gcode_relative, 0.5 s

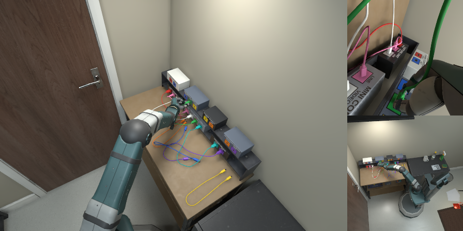R 515 -641 160, -2 -94 -34, 100 -2 0, 2, tips 16 34 124, 17 57 125, 6 45 63. Base. Camera -112 -140 977, 54 -36 -76, -52 -85 3

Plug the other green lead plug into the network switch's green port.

G91 G1 X0.1 Y9.9 Z-0.2 A0.4 B-0.4 C0.3 S3.4
M100 (thumb) -1.8 -29.5 11.1
M100 (index) -4.1 27.7 12.6
M100 (base) 0.0 0.0 -0.1
